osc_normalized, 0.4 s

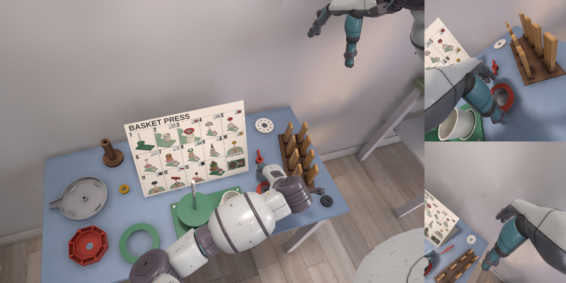R 656 -372 533, 0 0 -100, 100 0 0, 119, tips 21 -14 152, 30 130 154, 6 130 155. L 523 -188 58, 1 1 -100, -97 24 0, 106, tips 21 6 153, 30 -121 155, 6 -121 155. Base. Camera 248 231 1018, 48 -28 -83, -48 -88 3

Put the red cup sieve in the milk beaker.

[0.000, 0.000, 0.000, 0.000, 0.000, 0.000, -1.00, 0.000, 0.000, 0.000, 0.000, 0.000, 0.000, 0.000, 0.000, 0.000, -0.004, 0.001, -0.129, 0.000, 0.000, 0.000, -0.79, 0.000, 0.000, 0.000, 0.000, 0.000, 0.000, 0.000, 0.000, 0.000, 0.000, 0.000, 0.000]
